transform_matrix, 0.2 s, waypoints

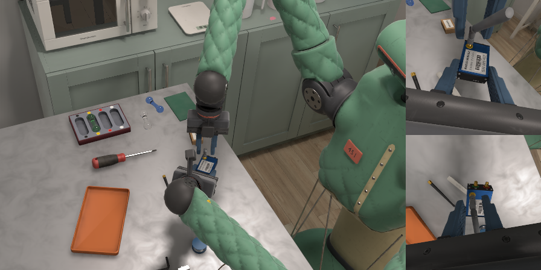R 529 -269 142, 7 10 -99, -80 59 0, 28. L 560 -231 103, -70 -51 -50, -58 81 -1, 45. Camera 1140 473 1164, -44 -55 -71, -81 58 6
right matrix: -0.590 -0.805 0.070 0.529 -0.798 0.594 0.100 -0.269 -0.122 0.003 -0.993 0.142; gripper: 0.028
left matrix: -0.407 -0.583 -0.703 0.560 -0.284 0.812 -0.509 -0.231 0.868 -0.008 -0.497 0.103; gripper: 0.045

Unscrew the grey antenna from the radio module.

right matrix: -0.604 -0.793 0.076 0.529 -0.786 0.609 0.107 -0.269 -0.131 0.005 -0.991 0.130; gripper: 0.018
left matrix: -0.407 -0.583 -0.704 0.560 -0.283 0.813 -0.510 -0.231 0.869 -0.008 -0.495 0.103; gripper: 0.035
